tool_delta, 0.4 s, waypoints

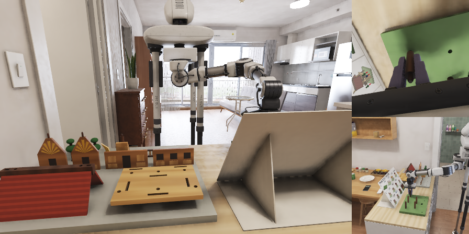R 345 275 641, 0 100 0, -9 0 100, 15. Base. Camera 344, 0 23 97, 100 1 0

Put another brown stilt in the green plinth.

R500500509501500499485 B500500500
